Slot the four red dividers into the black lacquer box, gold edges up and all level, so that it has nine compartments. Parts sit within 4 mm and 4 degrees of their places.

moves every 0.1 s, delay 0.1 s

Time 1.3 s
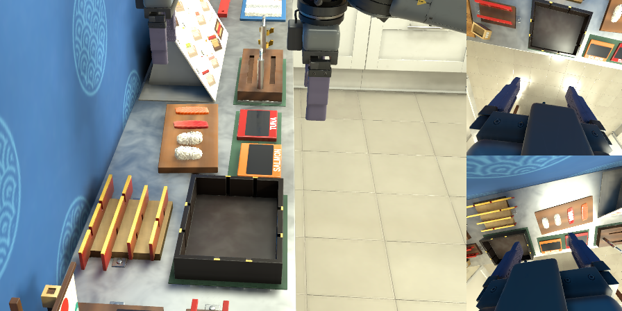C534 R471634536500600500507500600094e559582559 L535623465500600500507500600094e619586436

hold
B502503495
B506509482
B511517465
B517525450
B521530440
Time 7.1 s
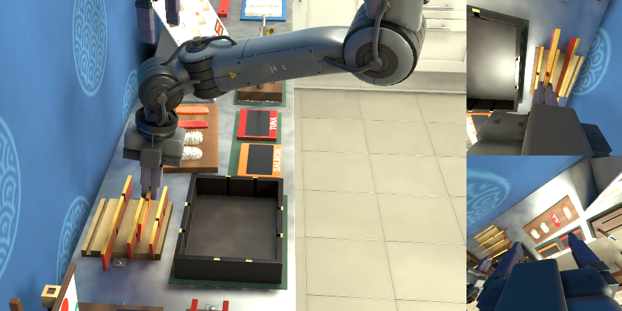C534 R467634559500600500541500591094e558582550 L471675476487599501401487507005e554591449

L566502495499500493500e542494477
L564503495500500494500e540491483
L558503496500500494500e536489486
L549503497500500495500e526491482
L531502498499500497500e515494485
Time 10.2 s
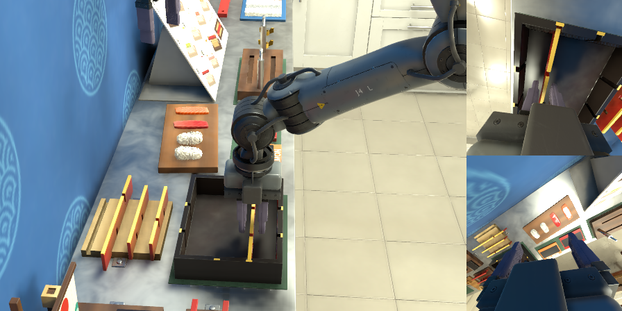C534 R467634559500600500541500591094e558582550 L512692472500600500400500507024e578586438

L495477501
L484482503
L472489506
L459495508
L451499510
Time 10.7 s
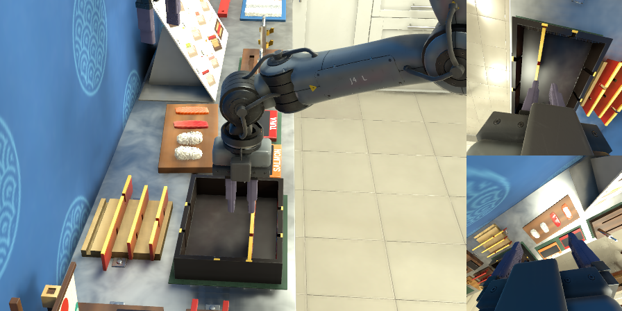C534 R468634559500600500541500591094e558582550 L506680474500600500400500507024e576587436

L447501511e456509516
L448502511e455506516
L453502509
L461502509
L475502505
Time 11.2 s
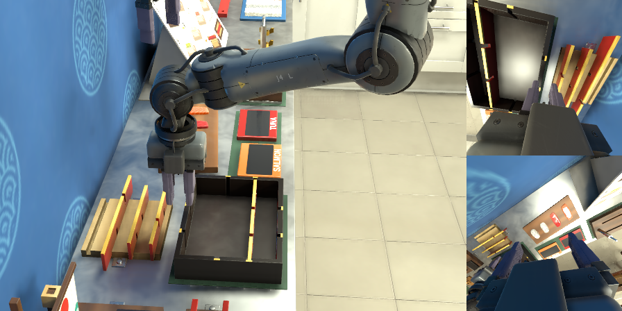C534 R467634559500600500541500591094e558582550 L478681479500600500400500507024e552591445

L487501502
hold
hold
hold
L499512500
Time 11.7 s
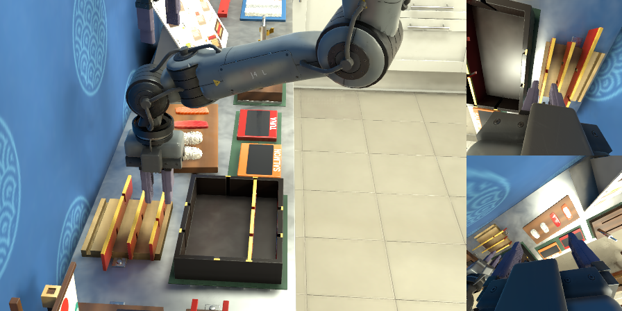C534 R467634559500600500541500591094e558582550 L471681481500600500400500507024e546591448

L499524500
L500524501
L500519501500500500476
L500511500
L500504500
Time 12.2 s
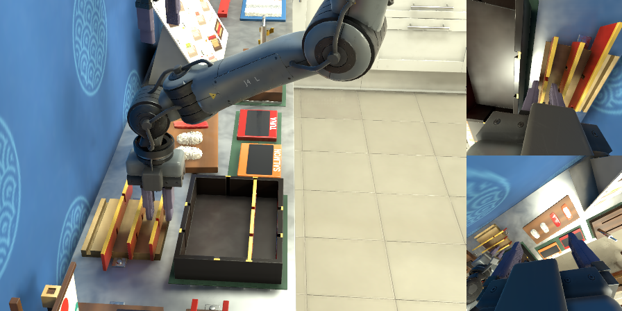C534 R467634559500600500541500591094e558582550 L471692481500600500400500507024e541590451

hold
hold
hold
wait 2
L500488500
L500475500
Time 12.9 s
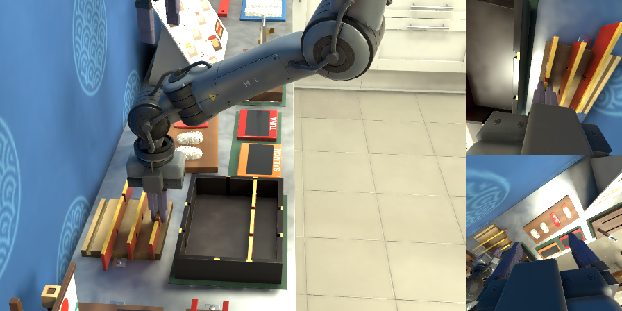C534 R467634559500600500541500591094e558582550 L471692481500600500400500507005e541590451

L500468499
L503468499500501500500
L510475501500506500500
L519485501500513500500
L528494501500526500500e519502475
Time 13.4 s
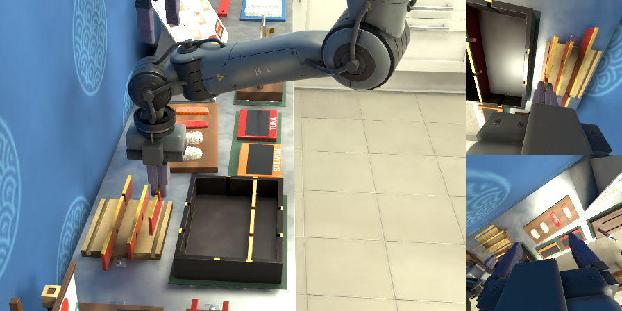C534 R467634559500600500541500591094e558582550 L472677481500600500401500511005e548591446

L533499501500539500500e520501470
L535501501500546500500e518499469
L535501502500549499500
L536501502500550499500
L535502501500549500500
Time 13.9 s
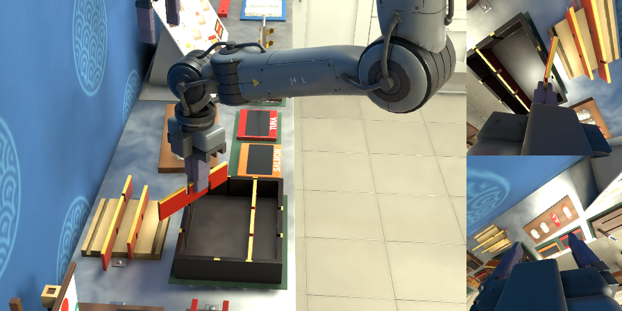C534 R468634559500600500541500591094e558582550 L490675482500600499434500575005e558591430

L532503501500545500500
L526503501500538499500
L517503501501524499500
L508502501501512500500
L503500501
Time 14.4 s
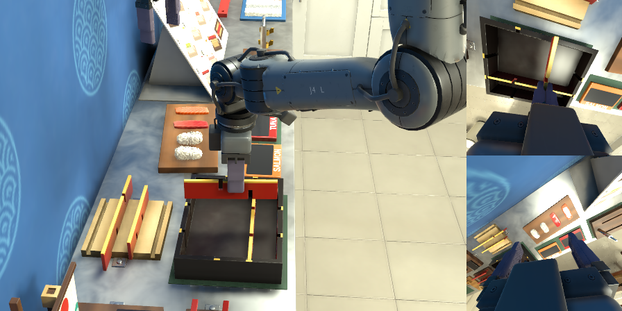C534 R467634559500600500541500591094e558582550 L506677482500600500504500600005e559589417

L500500500
hold
hold
L500506500
L500513499
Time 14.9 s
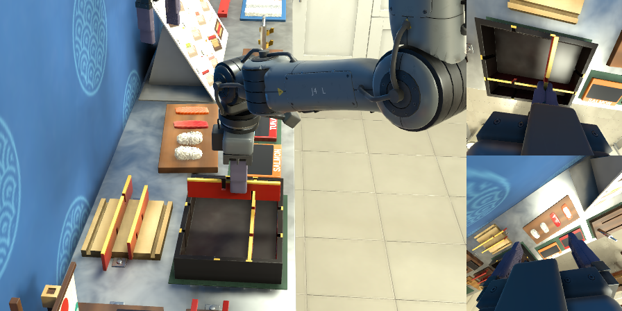C534 R467634559500600500541500591094e558582550 L507677482500600500507500600005e559589416

L499514499
L499513500
L500515501
L501518500
L500517500
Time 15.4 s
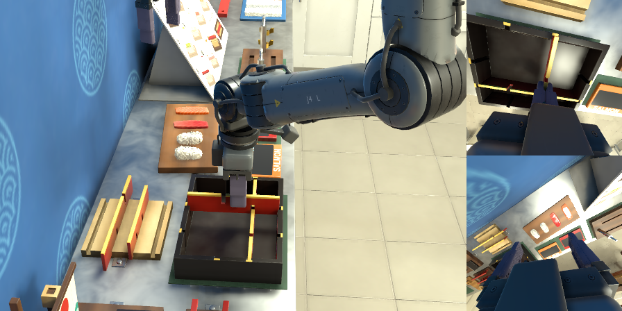C534 R467634559500600500541500591094e558582550 L507686482500600500507500600005e557590418

L499515500
L500510500
L500506500500500500519
hold
hold
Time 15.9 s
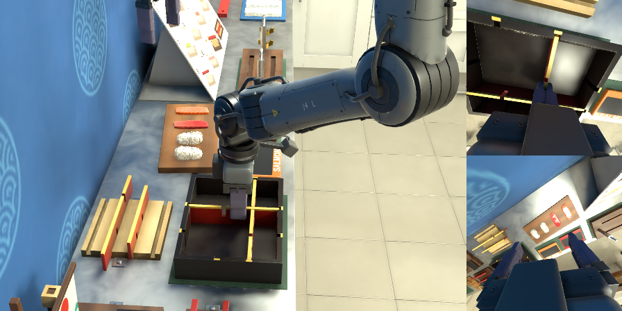C534 R467634559500600500541500591094e558582550 L506692482500600500507500600005e555591421

L500501500
hold
hold
hold
hold
L500491500
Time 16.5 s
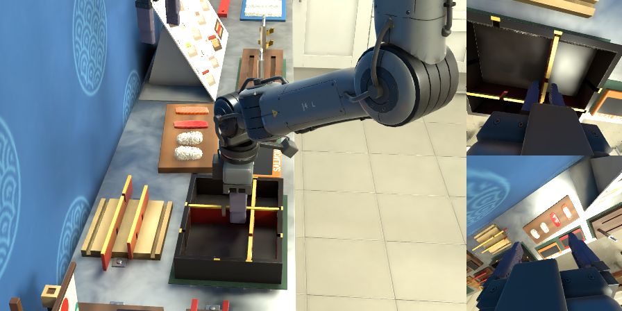C534 R467634559500600500541500591094e558582550 L506692482500600500507500600024e555591421

L500482500
L499477499
L496477500
L487482501500495500500
L477490501500488500500
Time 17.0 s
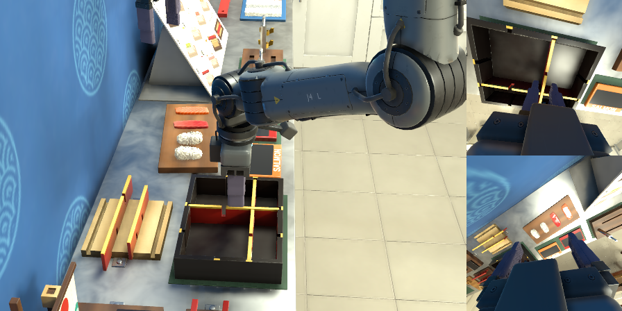C534 R468634558500600500541500591094e558582550 L505682482500600500506500600024e558590418

L466495501500477500500
L459499501499466500500
L456500501500459500500e483504531
L456500501500456500500e480503531
L456500500500455500500
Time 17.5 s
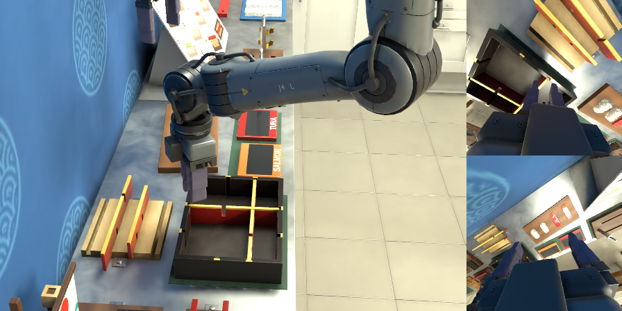C534 R467634559500600500541500591094e558582550 L484680483500600500450500586024e553592431

L455500501500456500500
L455500501500457500500
L456501501499459500500
L461502501499468500500
L467502500500479501500
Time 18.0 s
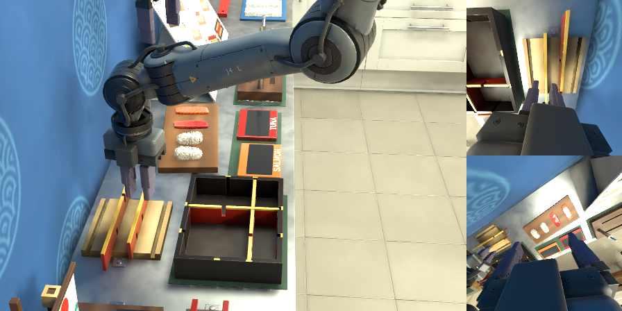C534 R467634559500600500541500591094e558582550 L460681483501600500403501522024e537590449

L479502500500489501500
L490502500
L496501500
L499500499500500500500
hold
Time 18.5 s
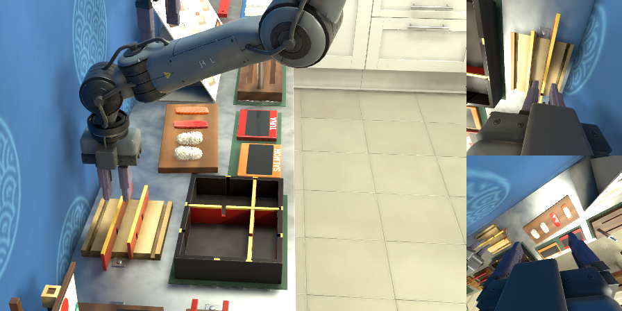C534 R467634559500600500541500591094e558582550 L452681483500600500400500508024e527587455

hold
L500512500
L500524500
L500524500
L500518500500500500476
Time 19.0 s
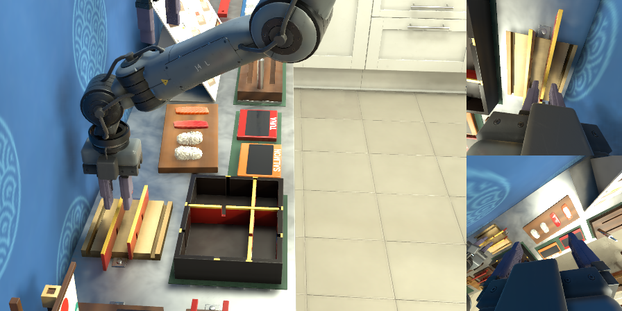C534 R467634559500600500541500591094e558582550 L452688483500600500400500508024e524586456

L500511500
L499504500
L500501500
hold
hold
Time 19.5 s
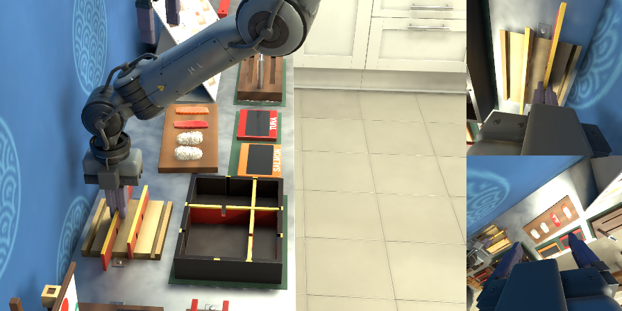C534 R467634559500600500541500591094e558582550 L452692483500600500400500508005e519584457

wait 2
L500488500
L500475500
L502469500e522509490
L503468499499501500500
L511475496499506500500
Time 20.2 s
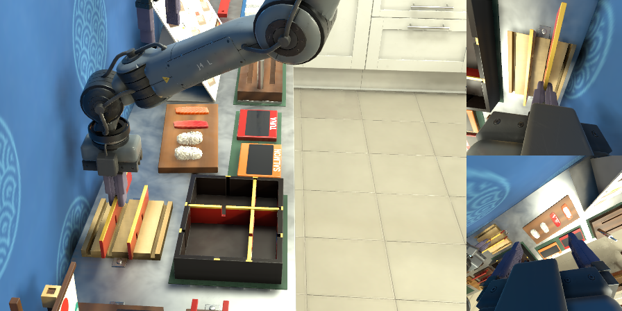C534 R467634559500600500541500591094e558582550 L452683483500600500400500508005e526587455

L520485496500513500500
L530494494500526500500
L535498492500538500500
L538501492500546499500
L538501492500549499500
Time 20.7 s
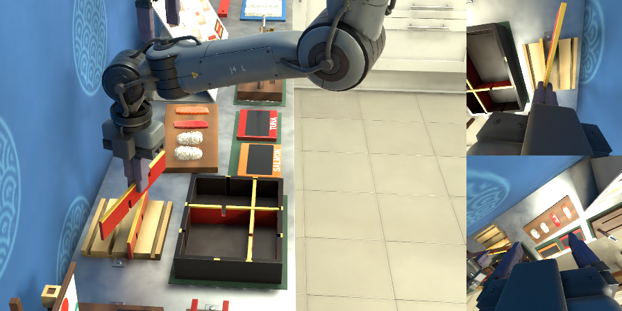C534 R467634559500600500541500591094e558582550 L464675481499600500411500545005e541591444

L538500492500550500500
L538500492500550500500
L538501492500550499500
L537500492500551499500
L534500493500550500500e506494466
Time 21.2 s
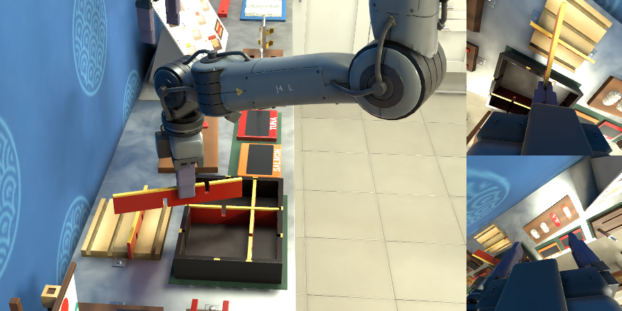C534 R467634559500600500541500591094e558582550 L485675476500600499487500599005e555591426

L529500494500550500500e497494468
L519500496500550499500e490496476
L510501498500550499500
L503501500500550500500
L500502500500549500500
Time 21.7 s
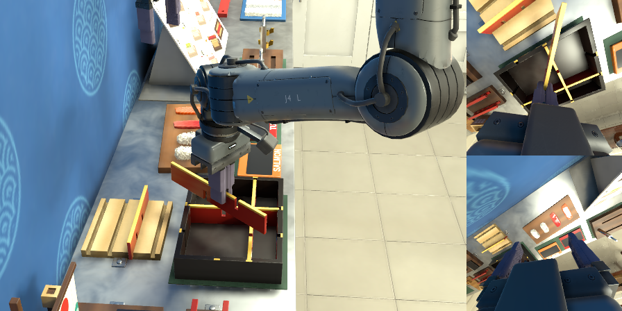C534 R468634559500600500541500591094e558582550 L499675473499600500575501566005e552589410

L499503500500544499500
L499503500500537499500
L500502500500524500500
L500501500500512500500
hold
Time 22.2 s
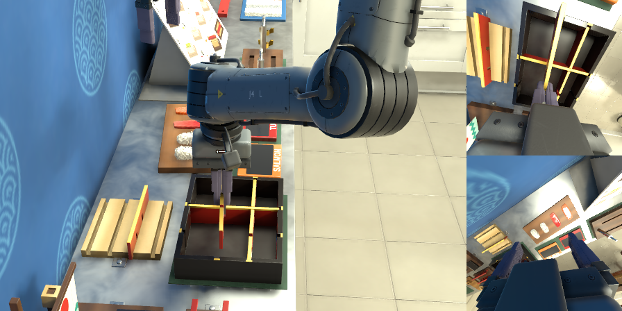C534 R467634559500600500541500591094e558582550 L499677473499600500600501497005e538586405

L499500500500501500500
hold
hold
L500507500
L500513500
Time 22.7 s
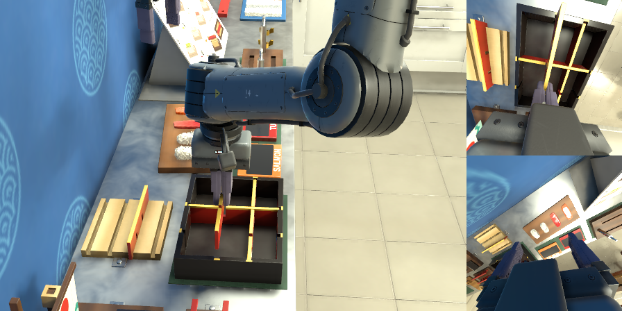C534 R467634559500600500541500591094e558582550 L499677473500600500600500492005e537586405

L500513500
L499513500
L499515500
L500517500
L500517500
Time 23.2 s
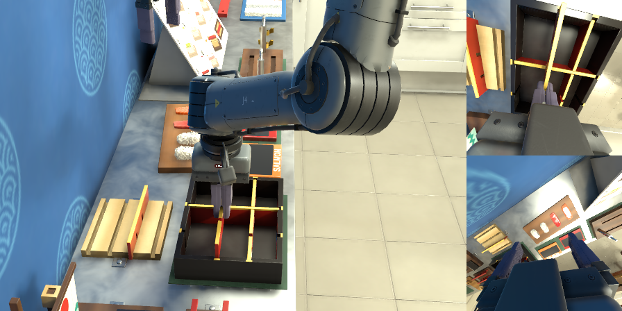C534 R467634559500600500541500591094e558582550 L499685473500600500600500493005e534586406

L500515500
L500510500
L500505500500500500519
L500503500
hold
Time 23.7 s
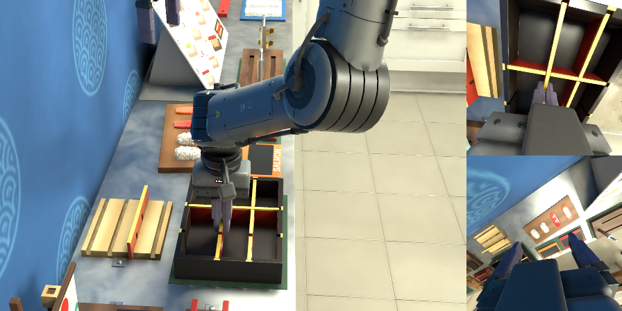C534 R467634559500600500541500591094e558582550 L499691473500600500600500493005e532587408

hold
hold
hold
hold
hold
L500491500
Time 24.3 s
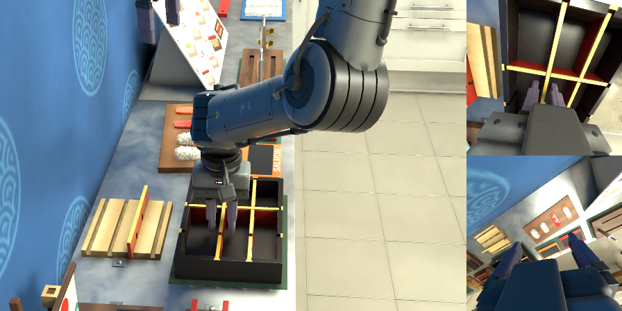C534 R467634559500600500541500591094e558582550 L499692473500600500600500493024e532587409

L500482500
L498478500
L494477500
L480482502
L464490504
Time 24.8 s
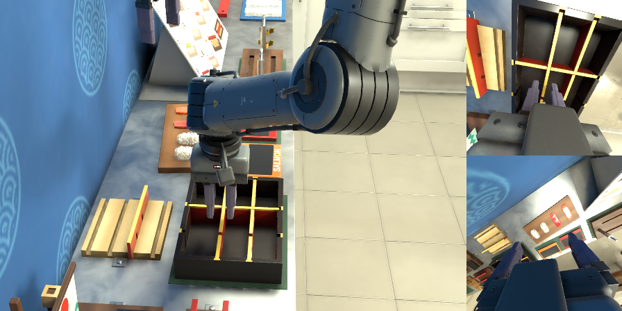C534 R467634559500600500541500591094e558582550 L498684473500600500600500493024e534586406

L447496506
L439500507
L440502507
L449503505
L467502503
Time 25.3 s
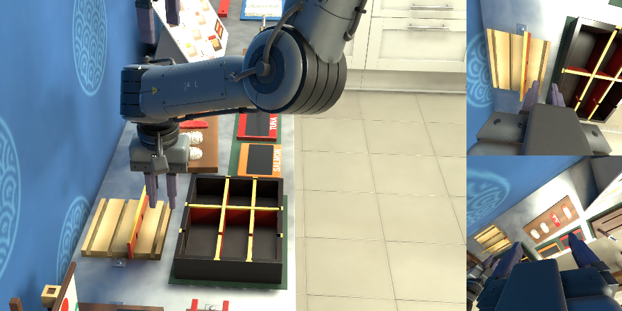C534 R467634559500600500541500591094e558582550 L470681476500600500600500493024e519586419

L484501502
L495501500
hold
hold
hold
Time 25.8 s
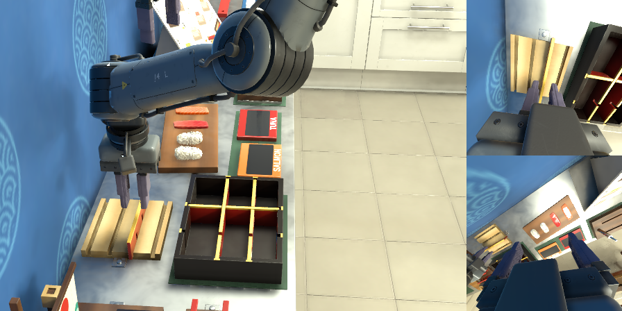C534 R467634559500600500541500591094e558582550 L460681477500600500600500493024e512584424

hold
L500512500
L500524500
L501524500
L500518500501500500476
L500511500
